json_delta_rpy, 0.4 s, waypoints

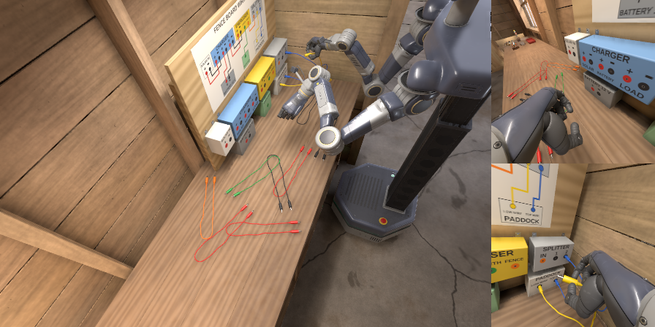R 557 -155 260, 51 7 -86, 61 -73 31, 1, tips 18 34 106, 19 57 108, 6 45 63, -10 43 56, -22 42 51. L 555 199 180, 41 -12 -90, -29 -96 0, 11, tips 17 -29 106, 18 -66 108, 6 -44 74, -10 -40 66, -21 -39 60. Base. Camera 201 1015 1047, 37 -46 -81, -88 -44 -16

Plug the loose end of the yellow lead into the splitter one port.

{"right": {"position": {"x": -0.1, "y": 2.0, "z": 0.4}, "rotation": {"roll": -0.1, "pitch": 0.0, "yaw": 0.0}, "grip": 0.00, "thumb": {"thumb_x": 0.7, "thumb_y": 5.4, "thumb_z": -2.5}, "index": {"index_x": 0.9, "index_y": -5.4, "index_z": -2.8}, "middle": {"middle_x": 0.0, "middle_y": 0.0, "middle_z": -0.1}, "ring": {"ring_x": -0.2, "ring_y": -0.1, "ring_z": 0.1}, "little": {"little_x": 0.3, "little_y": 0.0, "little_z": 0.0}}, "left": {"position": {"x": 0.0, "y": 0.8, "z": -0.1}, "rotation": {"roll": -0.4, "pitch": -0.4, "yaw": 0.0}, "grip": 0.12, "thumb": {"thumb_x": -0.1, "thumb_y": 0.1, "thumb_z": 0.0}, "index": {"index_x": 0.0, "index_y": 0.2, "index_z": 0.0}, "middle": {"middle_x": 0.0, "middle_y": 0.0, "middle_z": 0.1}, "ring": {"ring_x": 0.0, "ring_y": -0.1, "ring_z": -0.8}, "little": {"little_x": -0.7, "little_y": -0.1, "little_z": -0.3}}, "base": {"forward": -0.1, "left": 0.3, "turn_left": 0.0}}
